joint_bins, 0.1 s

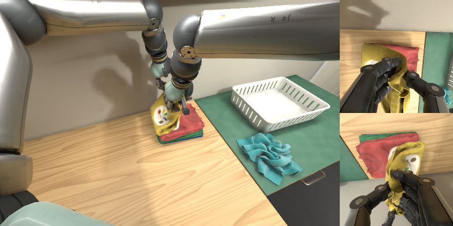R joints 120 0 -104 92 -66 9 63, 553 119 229, 34 17 -93, -52 85 -3, 4, tips 0 -14 144, 23 2 145, 0 8 148, -23 3 145. L joints 121 30 -119 85 -66 20 -91, 661 186 226, 24 -11 -96, 51 -83 22, 4, tips 0 16 144, 23 0 146, 0 -5 147, -23 1 145. Torso joints 660. Base. Head 16 45. Camera 134 24 609, 68 19 -71, 27 -96 0

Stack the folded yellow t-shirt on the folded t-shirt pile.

127 129 127 128 129 128 126 0 128 128 128 128 128 128 128 128 128 128 128 128 126 124 128 124 128 129 128 0 128 128 128 128 128 128 128 128 128 128 128 128 128 128 128 128 128 128
